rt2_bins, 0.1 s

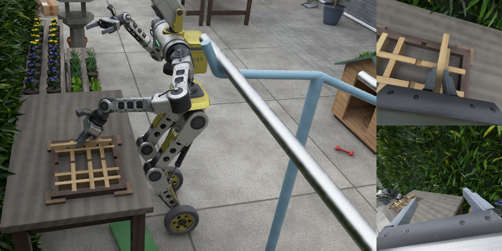R 380 -297 301, 79 61 -7, 60 -79 -6, 110. L 516 388 71, 60 0 -80, 0 -100 0, 15. Base. Camera 512 1780 1047, -26 -80 -54, -96 27 8

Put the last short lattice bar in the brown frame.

0 128 128 128 128 128 128 0 126 140 124 128 128 128 255 128 128 128
